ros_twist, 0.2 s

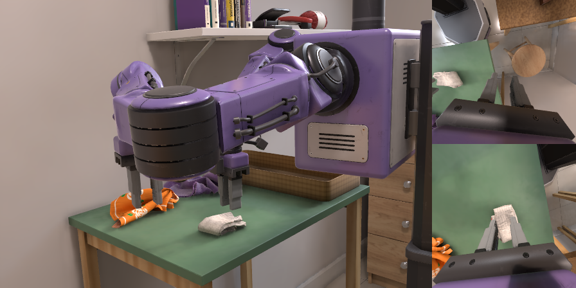R 345 71 843, 0 0 -100, -94 33 0, 29. L 349 334 928, 0 0 -100, 45 89 0, 30. Base. Camera -240 883 1185, 59 -78 -20, -80 -60 -5

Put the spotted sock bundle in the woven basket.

right_twist: {linear: {x: 0.019, y: 0.070, z: 0.046}, angular: {x: -0.01, y: 0.01, z: 0.00}}
right_gripper: {position: 0.069}
left_twist: {linear: {x: 0.000, y: 0.000, z: 0.000}, angular: {x: 0.00, y: 0.00, z: 0.00}}
left_gripper: {position: 0.030}
cmd_vel: {linear: {x: 0.000, y: 0.000}, angular: {z: 0.00}}
